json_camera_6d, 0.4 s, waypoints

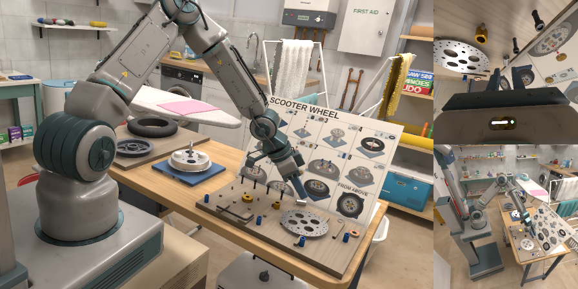R 237 131 916, 50 82 27, 6 -35 94, 25. Base. Camera 482, 10 -93 -35
{"arm": {"position": [0.237, 0.131, 0.916], "rotation": [-0.865, 0.452, 0.219, 0.057, -0.346, 0.937], "gripper": 0.025}, "base": [0.000, 0.000, 0.000]}

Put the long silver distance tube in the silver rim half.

{"arm": {"position": [0.234, 0.157, 0.928], "rotation": [-0.843, 0.467, 0.269, 0.110, -0.339, 0.934], "gripper": 0.025}, "base": [0.000, 0.000, 0.000]}
